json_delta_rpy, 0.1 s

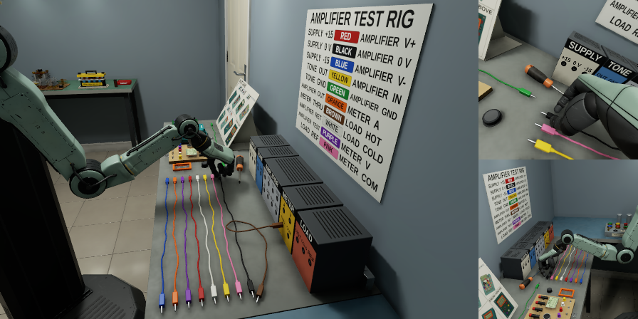R 392 507 23, -15 15 -98, 79 61 -3, 1, tips 20 41 148, 21 71 149, 8 52 89, -13 49 79. Base. Camera 944 -334 576, -44 78 -44, 87 49 1

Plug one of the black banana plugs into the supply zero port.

{"arm": {"position": {"x": -0.3, "y": -0.1, "z": -0.5}, "grip": 0.04, "index": {"index_x": -0.1, "index_y": -2.8, "index_z": -0.4}}}
